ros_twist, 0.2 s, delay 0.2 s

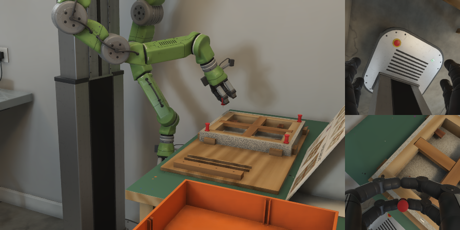R 384 216 929, 34 40 -85, 77 -64 1, 0, tips 18 -8 130, 18 4 130, -18 12 131, -18 -12 131. L 138 154 571, 6 -17 -98, 43 -89 18, 126, tips 18 74 147, 18 -74 147, -18 -74 147, -18 74 147. Base. Camera 1045 -1185 1308, -53 80 -28, 83 55 2

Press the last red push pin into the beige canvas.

right_twist: {linear: {x: -0.002, y: 0.081, z: -0.079}, angular: {x: -0.01, y: 0.00, z: 0.16}}
right_gripper: {position: 0.000}
right_thumb: {thumb_x: 0.000, thumb_y: 0.000, thumb_z: 0.000}
right_index: {index_x: 0.000, index_y: 0.000, index_z: 0.000}
right_middle: {middle_x: 0.000, middle_y: 0.000, middle_z: 0.000}
right_ring: {ring_x: 0.000, ring_y: 0.000, ring_z: 0.000}
left_twist: {linear: {x: 0.000, y: 0.000, z: 0.000}, angular: {x: 0.00, y: 0.00, z: 0.00}}
left_gripper: {position: 0.126}
left_thumb: {thumb_x: 0.000, thumb_y: 0.000, thumb_z: 0.000}
left_index: {index_x: 0.000, index_y: 0.000, index_z: 0.000}
left_middle: {middle_x: 0.000, middle_y: 0.000, middle_z: 0.000}
left_ring: {ring_x: 0.000, ring_y: 0.000, ring_z: 0.000}
cmd_vel: {linear: {x: 0.000, y: 0.000}, angular: {z: 0.00}}
